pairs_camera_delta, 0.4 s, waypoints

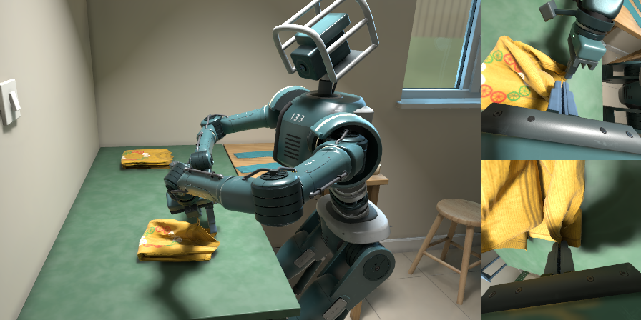R -83 208 1209, 18 98 -10, -14 13 98, 3. L -121 146 1108, 8 49 87, 97 -22 3, 2. Base. Camera 616, 3 -94 -33

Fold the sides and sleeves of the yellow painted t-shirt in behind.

R: position x=-1 y=-4 z=+0 rotation rx=-0.1 ry=+0.1 rz=+0.0 grip=+1 | L: position x=+0 y=+0 z=+1 grip=+1 | base forward=-1 left=+0 turn_left=+0.0
